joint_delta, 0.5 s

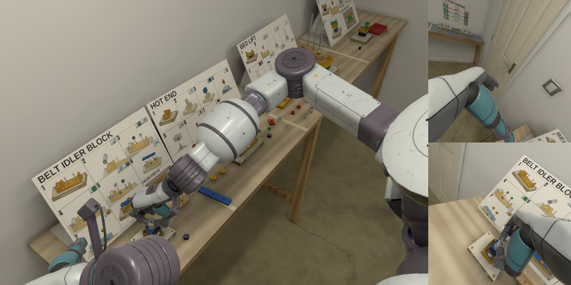R joints 123 36 -110 108 51 -60 80, 758 -38 70, -1 1 -100, 99 14 -1, 4, tips 24 39 133, 27 72 135, 9 56 79. L joints 77 50 -11 129 41 -110 116, 697 343 425, 66 -44 -61, -42 -89 19, 119, tips 21 14 152, 30 -130 154, 6 -130 154. Torso joints 424. Base. Camera 294 543 1017, 31 -69 -65, -91 -41 0

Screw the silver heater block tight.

R468380544425578134962496t503509497i501492496m500500500 L499500500501500500501500 B500500500
